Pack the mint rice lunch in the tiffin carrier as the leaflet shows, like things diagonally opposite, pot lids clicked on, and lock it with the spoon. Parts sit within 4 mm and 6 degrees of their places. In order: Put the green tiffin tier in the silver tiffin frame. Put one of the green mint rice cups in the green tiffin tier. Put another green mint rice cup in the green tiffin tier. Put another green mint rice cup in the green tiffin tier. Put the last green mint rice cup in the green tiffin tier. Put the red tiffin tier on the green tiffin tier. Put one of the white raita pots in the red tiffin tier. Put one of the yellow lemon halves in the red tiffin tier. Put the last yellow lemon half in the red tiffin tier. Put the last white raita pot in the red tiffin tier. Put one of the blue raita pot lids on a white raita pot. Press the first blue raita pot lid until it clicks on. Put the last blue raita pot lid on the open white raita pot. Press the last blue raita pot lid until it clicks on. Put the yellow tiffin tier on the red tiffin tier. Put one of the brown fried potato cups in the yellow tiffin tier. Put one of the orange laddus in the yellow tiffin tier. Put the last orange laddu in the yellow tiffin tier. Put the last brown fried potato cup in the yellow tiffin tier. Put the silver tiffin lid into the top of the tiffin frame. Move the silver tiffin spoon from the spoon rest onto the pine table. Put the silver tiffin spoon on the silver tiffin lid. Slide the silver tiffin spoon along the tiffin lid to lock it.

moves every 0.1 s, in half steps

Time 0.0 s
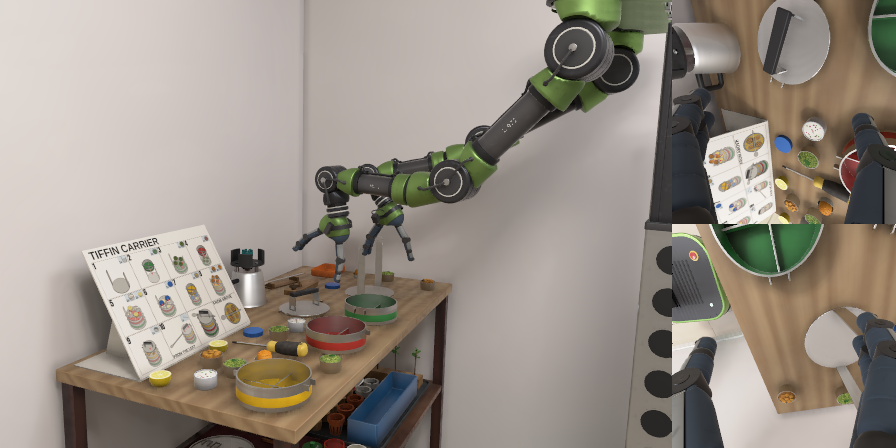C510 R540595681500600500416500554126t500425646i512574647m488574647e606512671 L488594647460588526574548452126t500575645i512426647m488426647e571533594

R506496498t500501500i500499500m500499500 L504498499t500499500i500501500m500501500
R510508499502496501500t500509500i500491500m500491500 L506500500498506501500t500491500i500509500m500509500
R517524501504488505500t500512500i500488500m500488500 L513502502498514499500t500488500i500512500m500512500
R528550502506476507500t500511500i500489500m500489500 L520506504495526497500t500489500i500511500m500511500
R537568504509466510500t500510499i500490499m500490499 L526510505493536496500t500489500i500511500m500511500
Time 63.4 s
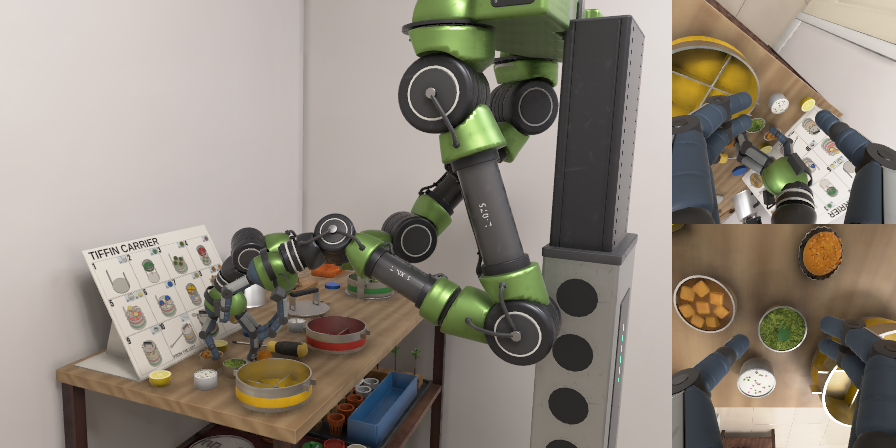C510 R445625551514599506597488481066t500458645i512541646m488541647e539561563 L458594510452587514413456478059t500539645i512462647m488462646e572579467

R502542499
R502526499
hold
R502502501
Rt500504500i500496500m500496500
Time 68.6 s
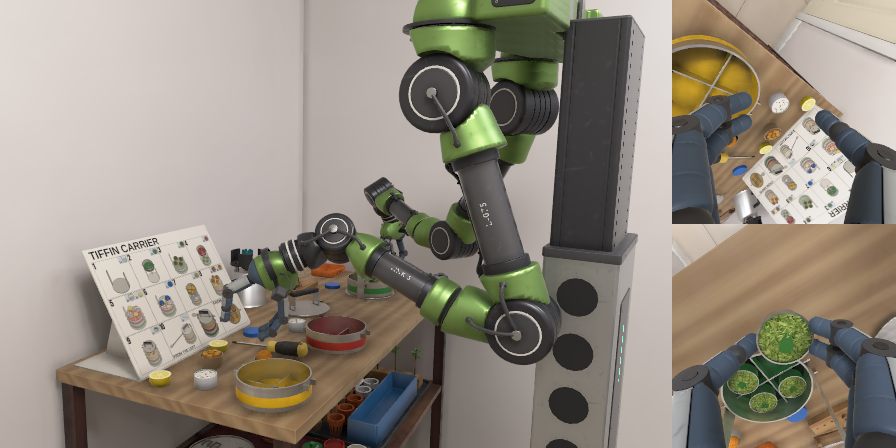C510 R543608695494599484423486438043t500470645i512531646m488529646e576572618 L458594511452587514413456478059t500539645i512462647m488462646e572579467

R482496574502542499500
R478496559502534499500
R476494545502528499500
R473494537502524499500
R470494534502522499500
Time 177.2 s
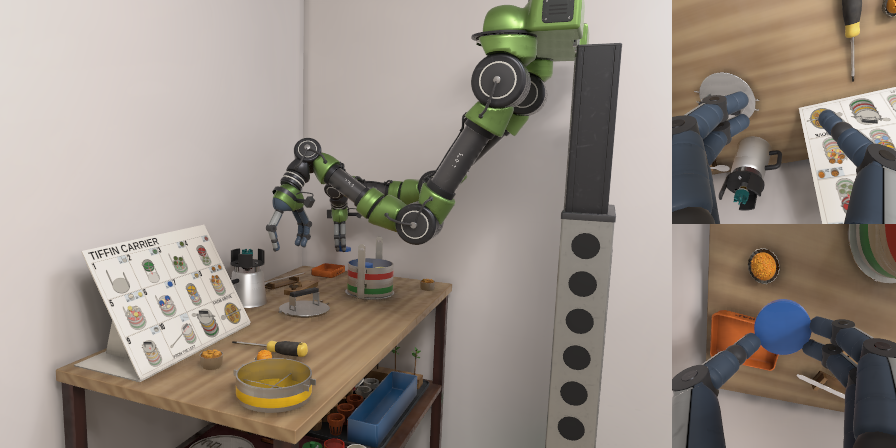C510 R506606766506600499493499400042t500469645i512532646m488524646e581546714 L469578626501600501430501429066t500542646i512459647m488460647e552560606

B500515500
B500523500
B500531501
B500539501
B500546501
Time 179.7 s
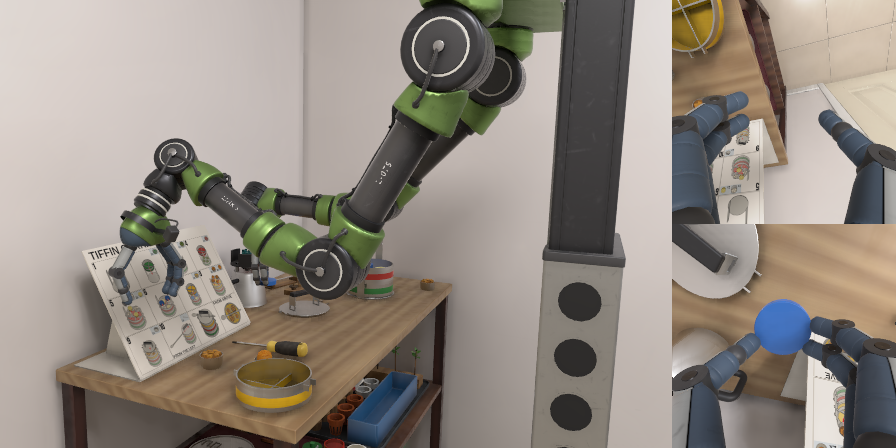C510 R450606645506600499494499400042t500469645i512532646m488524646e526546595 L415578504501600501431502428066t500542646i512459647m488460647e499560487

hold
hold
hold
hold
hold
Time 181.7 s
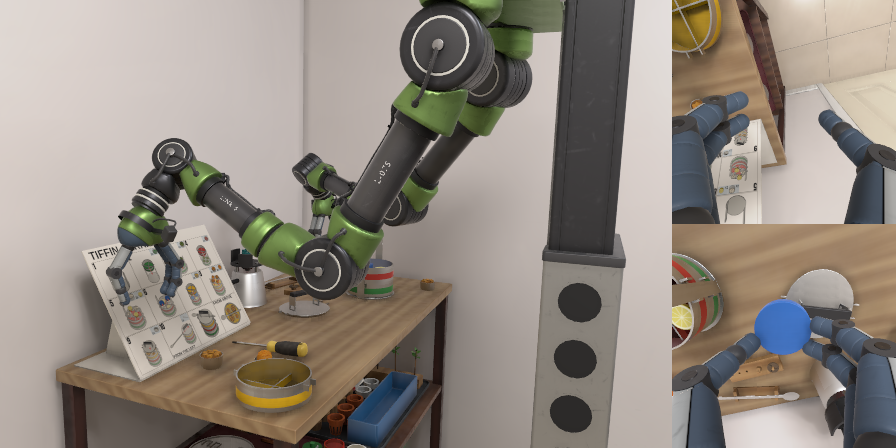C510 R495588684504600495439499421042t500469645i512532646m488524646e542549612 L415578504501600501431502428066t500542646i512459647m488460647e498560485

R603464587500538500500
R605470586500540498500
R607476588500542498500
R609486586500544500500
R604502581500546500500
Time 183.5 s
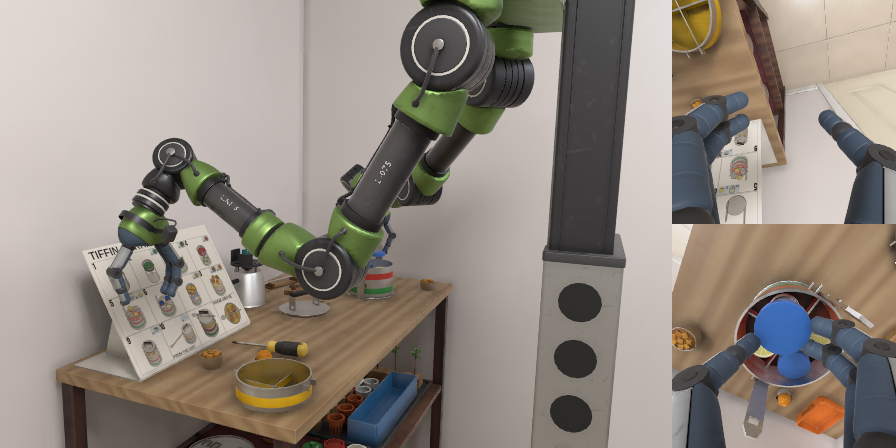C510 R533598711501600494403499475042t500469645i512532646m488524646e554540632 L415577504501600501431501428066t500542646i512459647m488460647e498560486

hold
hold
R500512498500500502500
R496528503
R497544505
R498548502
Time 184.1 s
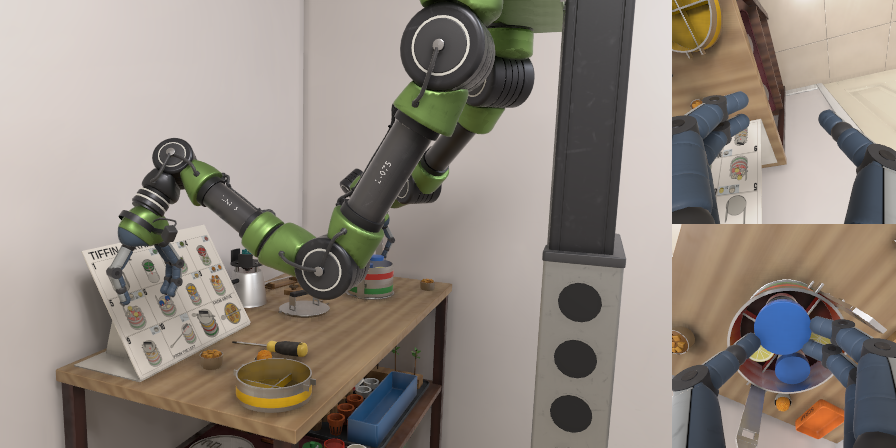C510 R532603712500600494403499475042t500469645i512532646m488524646e553539633 L415577504501600501431501428066t500542646i512459647m488460647e498560486

R500546498
R501542494
R501532494
R501526496t500507499i500494499m500495499
R501516496t500502500i500498500m500498500
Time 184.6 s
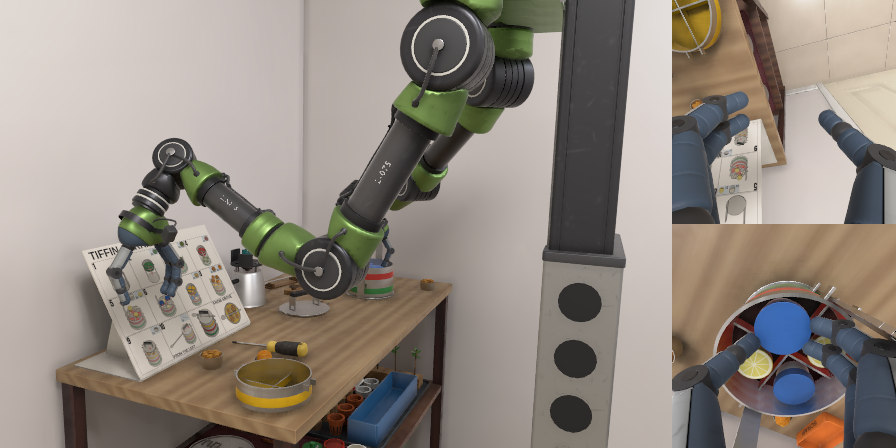C510 R532611712500600494403499475042t500469645i512532646m488525646e553537634 L415577504501600501431501428066t500542646i512459647m488460647e498560485

Rt500499500i500501500m500501500
Rt500498500i500502500m500502500
Rt500497500i500503500m500503500
Ri500503500
Ri500501500
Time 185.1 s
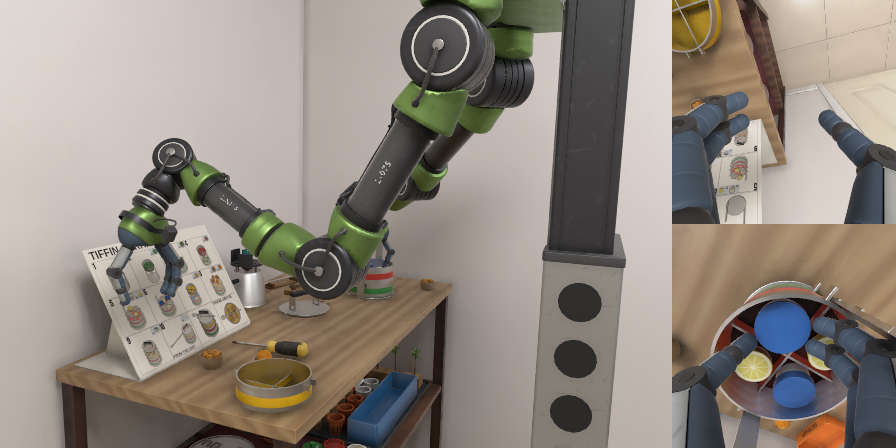C510 R532612712500600494403498475049t500465645i512535646m488528647e552537634 L415577504501600501431501428066t500542646i512459647m488460647e498560486

Ri500499500m500506500
R502494498
R502482498
R502468498
R501470496
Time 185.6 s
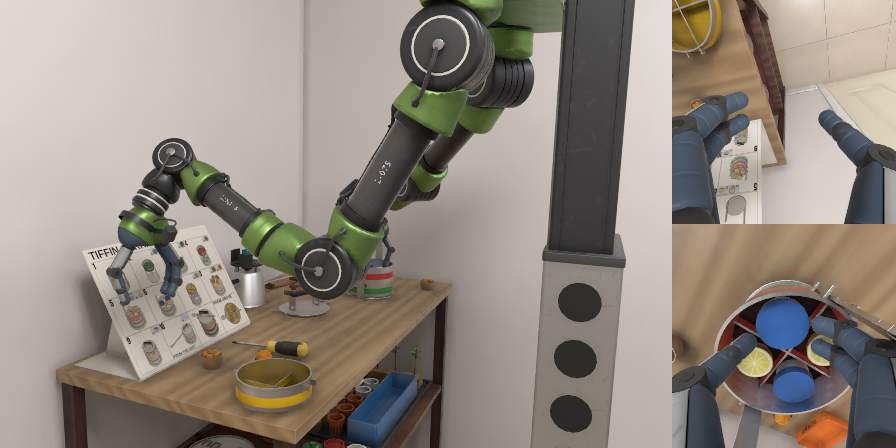C510 R532609712500600494403498475051t500465645i512534647m488533647e553537634 L415577504501600501431501428066t500542646i512459647m488460647e498560486

R501480496m500501500
hold
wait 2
R503498495500504502500t500508500i500492500m500492500
R503496495502508502500t500512500i500488500m500488500
R505496493502514502500t500512500i500488500m500488500
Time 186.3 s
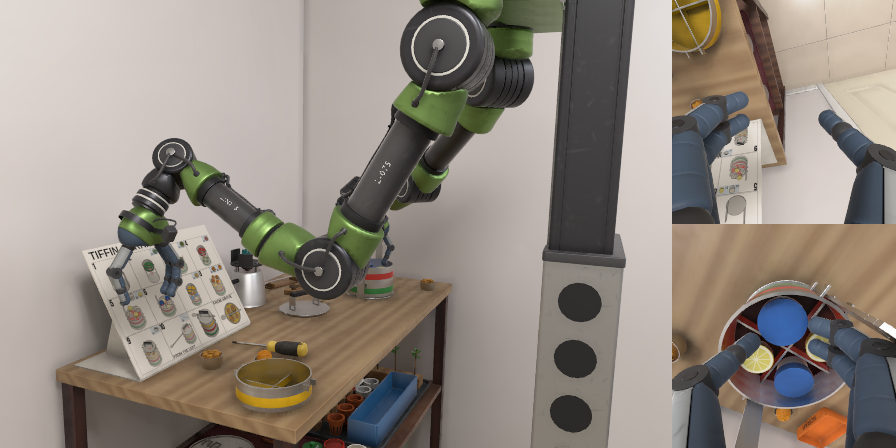C510 R532608711499600494403498476040t500471646i512528647m488528647e553538633 L415578504501600501431501428066t500542646i512459647m488460647e498560486

R507496491504516501500t500512500i500488500m500488500
R507498491504520501500t500503499i500498499m500498499
R507498491504520501500t500513495i500490497m500490497
R507498491504522499500t500505500i500495500m500495500
R507498491504520499500t500502501i500497501m500497501
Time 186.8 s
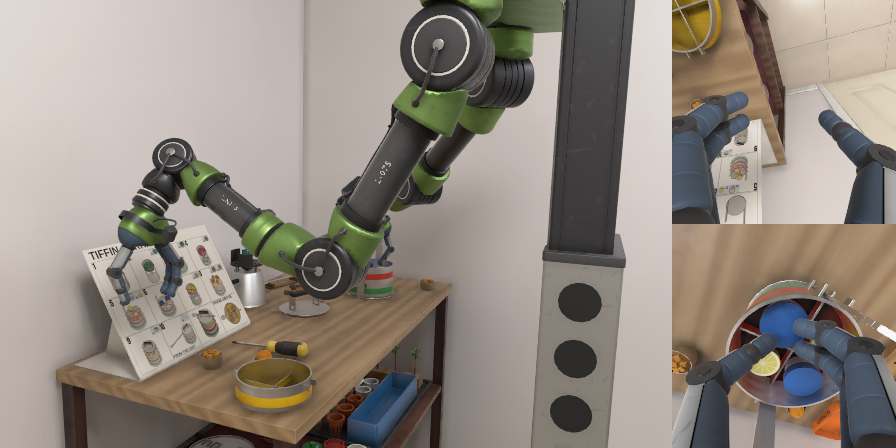C510 R533608710498600497401498489012t500486643i512515645m488515645e554539632 L415577504501600501431501428066t500542646i512459647m488460647e498560486

R505498491504518499500t500499502i500499501m500499501
R503496494504512501500t500510496i500492497m500492497
R503496494502508502500t500500501i500499500m500499500
Rt500507497i500494498m500494498
Rt500495503i500503502m500503502
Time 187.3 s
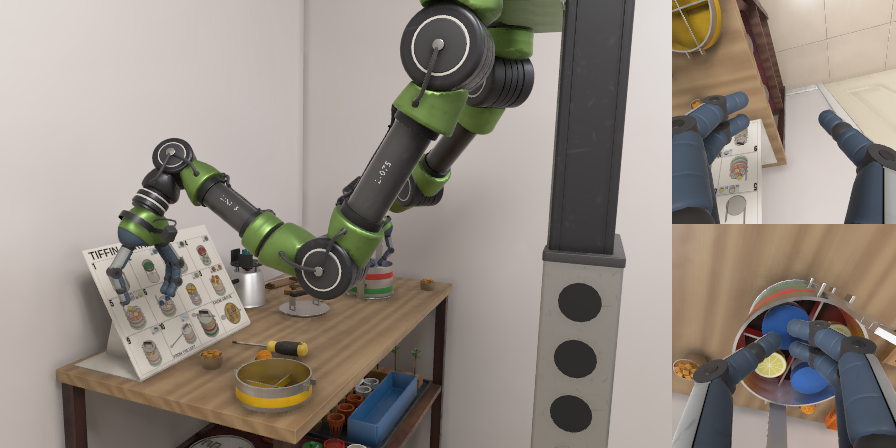C510 R534608710498600499400498498005t500489644i512512645m488511645e555540632 L415577504501600501431501428066t500542646i512459647m488460647e498560486

R502498498t500501501i500499501m500499501
Rt500500502i500498502m500499502
Rt500504501m500496501
Rt500504500i500495500m500495500
Rt500505500i500494500m500494500
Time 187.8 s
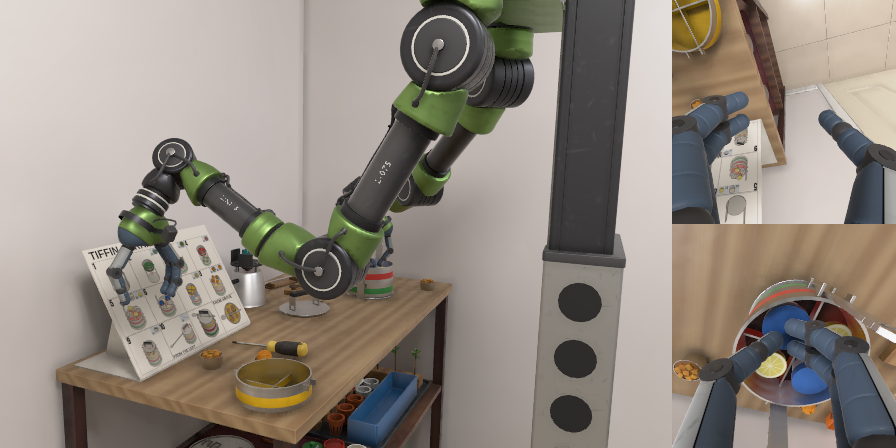C510 R534608710498600499400498498000t500491646i512509647m488509647e554540632 L415577504501600501431501428066t500542646i512459647m488460647e498560486

Rt500504498i500496498m500496498
R501498496t500514493i500489495m500489495
R501504496t500523486i500481490m500481490
R501512496t500525484i500479489m500479489
R501516496t500517490i500485493m500485493
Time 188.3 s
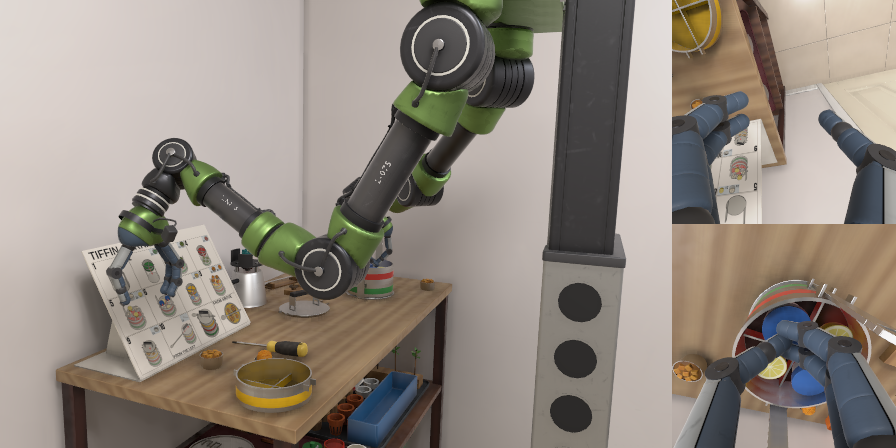C510 R534609710498600499400498498000t500499642i512502645m488502645e554540632 L415577504501600501431501428066t500542646i512459647m488460647e498560486

R500516498t500509495i500492496m500492496
R495516497t500503499i500497499m500497499
R492518497t500497502i500502501m500502501
R493526493t500497501i500504501m500504501
R495536491t500508495i500495497m500495497
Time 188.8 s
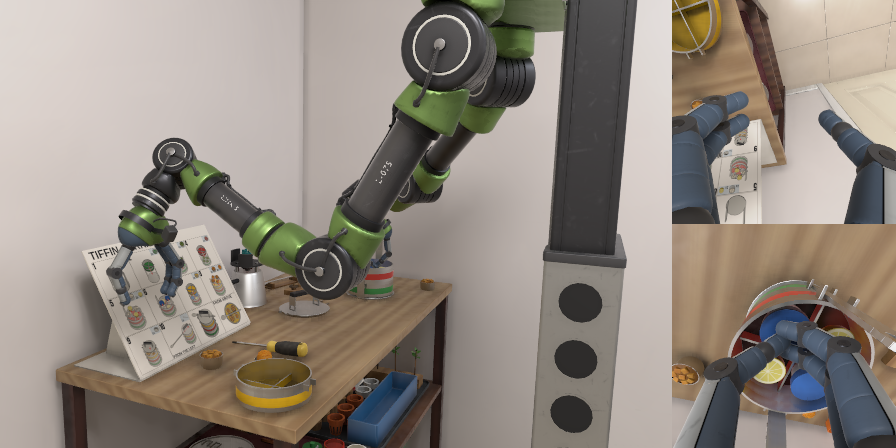C510 R533610710498600500400498498000t500497643i512502645m488502645e554538633 L415577503501600501431502428066t500542646i512459647m488460647e498559486

R498548488t500519487i500486492m500486492
R500556488t500525483i500481489m500481489
R504556487t500523485
R506552487i500484492m500484492
Rt500519489i500485494m500485494
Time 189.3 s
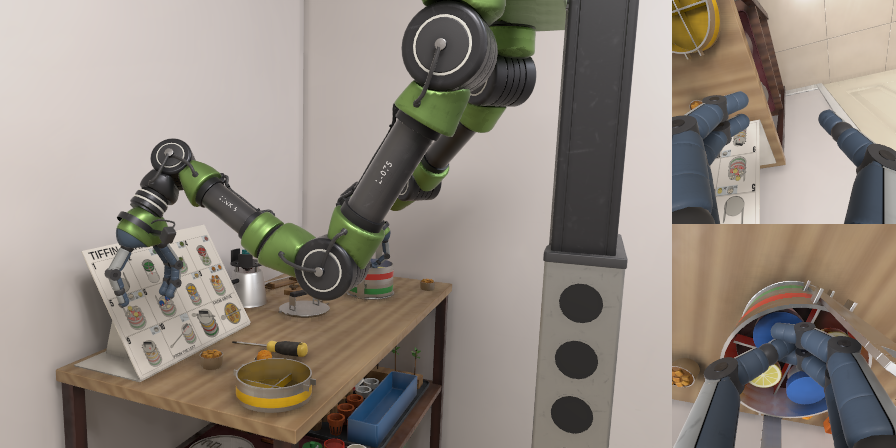C510 R532612709497600501400497498000t500502638i512498640m488497640e553537634 L415578502501600501431502428066t500542646i512459647m488460647e498559486

R509546489
R507534491
R505520493
R504506497m500485493
R504490499
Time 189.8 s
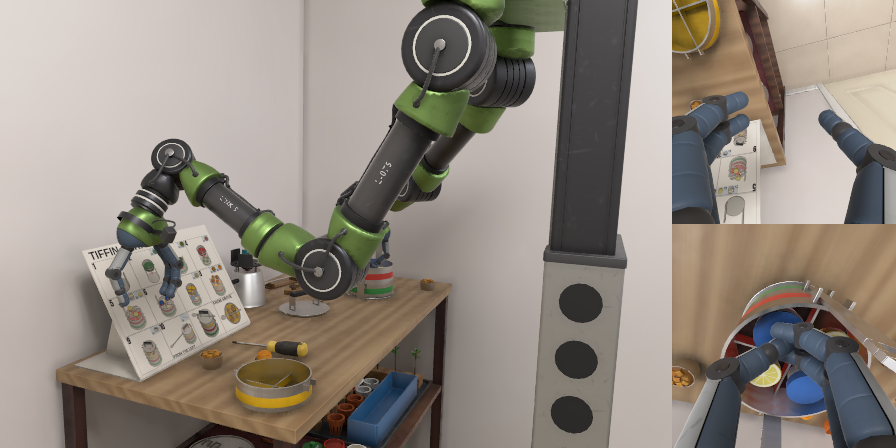C510 R532612709497600500400497498000t500502640i512497641m488497641e553538633 L415578503501600501431502428066t500542646i512459647m488460647e498560486

R504474499t500520487
R504460497i500485492
R503460495t500520486m500485491
Ri500485491
hold
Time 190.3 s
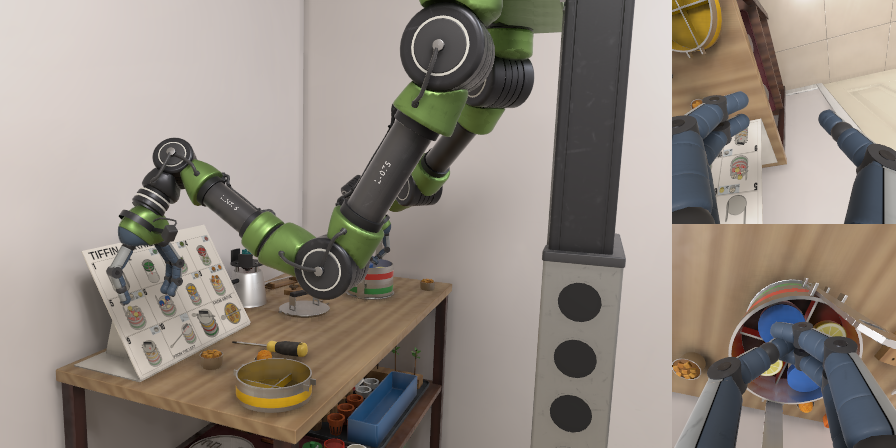C510 R532606710497600499400497498000t500503640i512497642m488497642e554540632 L415577504501600501431501428066t500542646i512459647m488460647e498560486

hold
hold
R502488498t500518487i500486492m500486492
R502476498t500504496i500500498m500500498
R502468498502500500500t500479504i500520504m500521504
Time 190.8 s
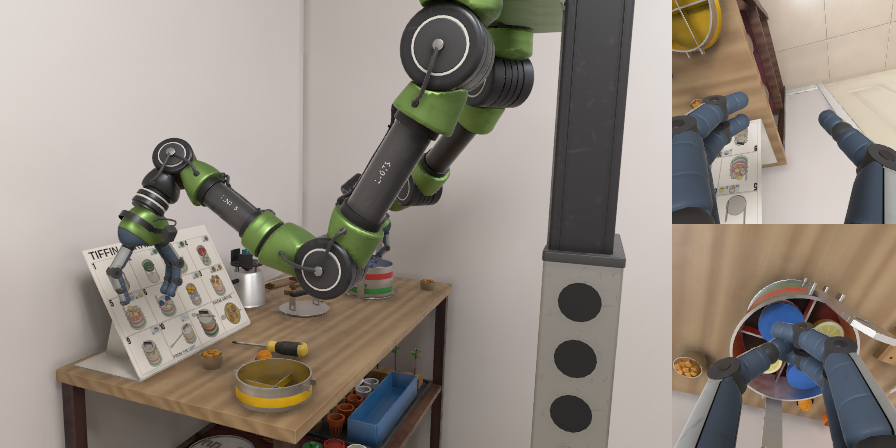C510 R532605710498600499400498498000t500502640i512498642m488498642e554540632 L415577504501600501431501428066t500542646i512459647m488460647e498560486

R502470498t500472504i500528504m500528504
R502480498t500466505
Rt500476503i500523503m500522503
Rm500512501
Ri500507500
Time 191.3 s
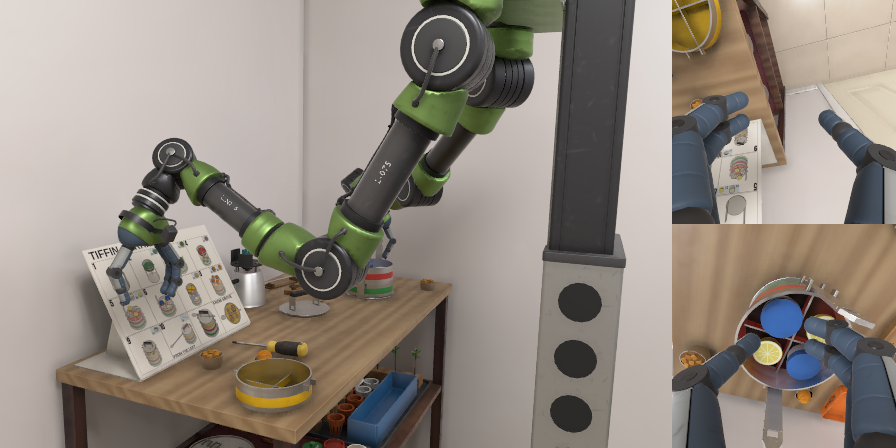C510 R532601710498600500400498498044t500468645i512529647m488529647e554540632 L415577504501600501431501428066t500542646i512459647m488460647e498560486

hold
Rt500501500i500500499
R506484497500498500500t500503500i500497499m500497499 L514504498501500504500
R512462500500494500500t500513497i500489498m500488497 L538516501502498512500
R524440497502486502500t500503500i500498500m500496499 L572532506503496520500
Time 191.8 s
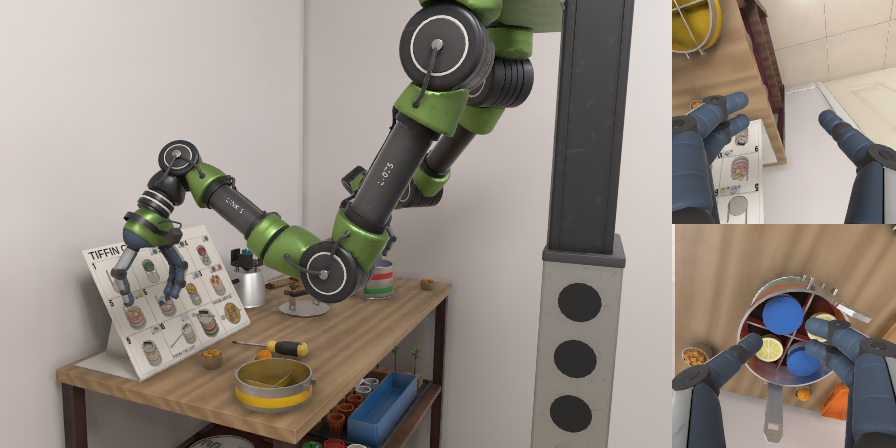C510 R533598710498600500400498496034t500474644i512526646m488525645e554541631 L418579504498600501431499427066t500542646i512459647m488460647e501561485

R535426487503472504500t500514497i500489498m500489498 L604544508502494530500
R534428465505462503500t500496502i500503501m500504501 L626548509503494534500
R524438442505454503500 L640548507501496538500
R507456418505452503500 L646546502501498538500
R488472399503450504500m500503501 L645544498501500538500
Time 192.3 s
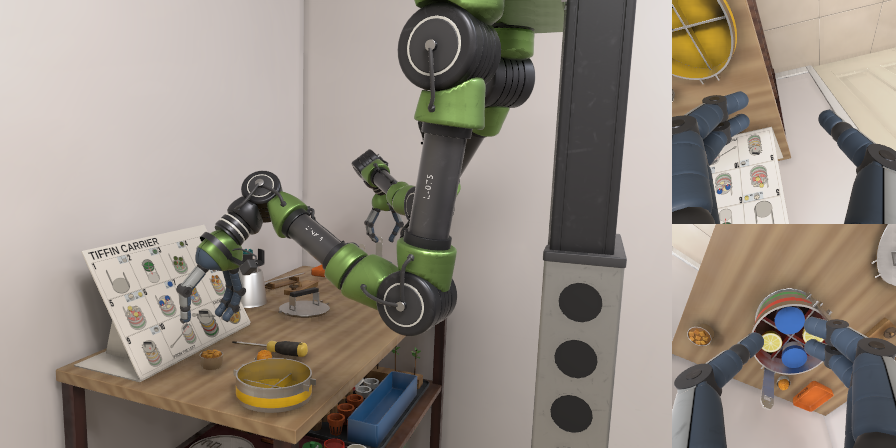C510 R538586701495600502405495469039t500472646i512527646m488527646e559551621 L444588506473596502436483425066t500542646i512459647m488460647e531570473

R474484383500450502500 L647540494501504536500
R464494372500452502500 L646536490503508536500
R459502366500454500500 L647534482503510534500
R455508363500456500500 L644532474505512534500
R453512363500458500500 L636532463505516534500
